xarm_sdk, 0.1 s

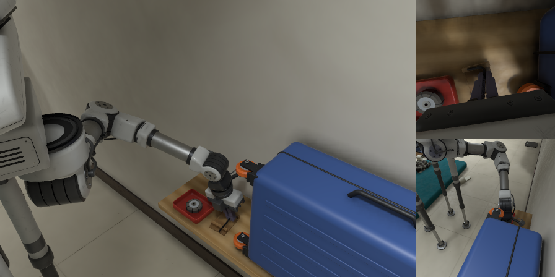R 675 87 28, 23 -4 -97, 45 -88 14, 5. Base. Camera 285 -598 878, 34 75 -57, 90 -43 -2
arm.set_servo_cartesian([675.3, 86.7, 27.8, 171.8, -10.5, 28.5])
arm.set_gripper_position(42)
base.move(0.0, 0.0, 0.0)

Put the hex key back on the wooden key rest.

arm.set_servo_cartesian([676.2, 86.9, 21.8, 170.7, -10.4, 28.7])
arm.set_gripper_position(104)
base.move(0.0, 0.1, 0.0)
